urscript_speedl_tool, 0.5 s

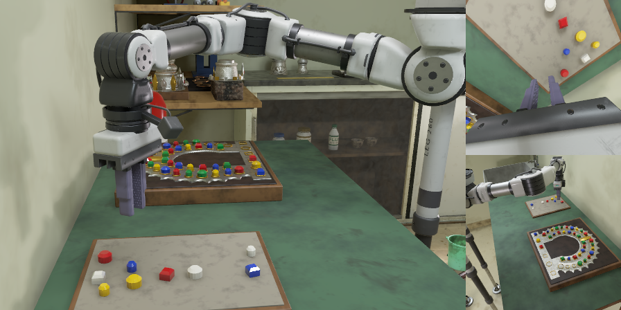R -153 275 676, 0 100 1, -37 1 -93, 21. Base. Camera 364, 0 28 96, 100 -1 0

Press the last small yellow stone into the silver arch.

speedl(in_tool([0.061, 0.211, 0.019, 0.00, 0.00, 0.06]), a=5)
rq_move(205)
set_base([0.000, 0.000, 0.000])
